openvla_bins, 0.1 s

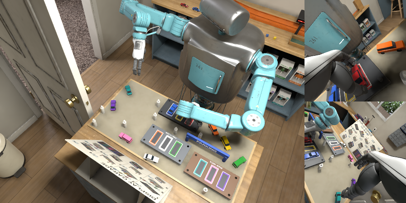R -61 -176 1119, -2 59 81, -21 79 -58, 80, tips 15 0 124, 21 94 125, 4 94 125. L 208 84 1189, -2 59 81, -53 68 -51, 68, tips 15 -5 124, 21 -88 125, 4 -89 125. Base. Camera 1910, 2 -59 -81

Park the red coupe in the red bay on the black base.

128 128 128 128 128 128 212 128 128 128 128 128 128 128 128 128 128 128 128 128 128 128 141 128 128 128 128 128 128 128 128 128 128 128 128
